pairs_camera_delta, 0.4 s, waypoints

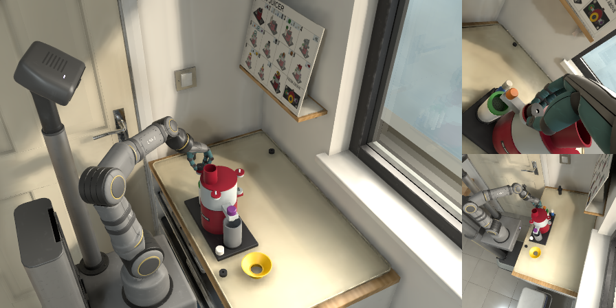R -102 38 1471, 1 78 62, 90 -28 34, 18, tips 9 24 104, 18 53 105, 3 55 105. Base. Camera 1177, 0 -78 -62

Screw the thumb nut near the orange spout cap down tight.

position x=+2 y=+1 z=-1 rotation rx=+0.0 ry=+6.6 rz=+5.7 grip=-15 thumb thumb_x=+11 thumb_y=+27 thumb_z=-11 index index_x=-1 index_y=-16 index_z=-6 middle middle_x=+0 middle_y=-8 middle_z=-3 | base forward=+0 left=+0 turn_left=+0.0
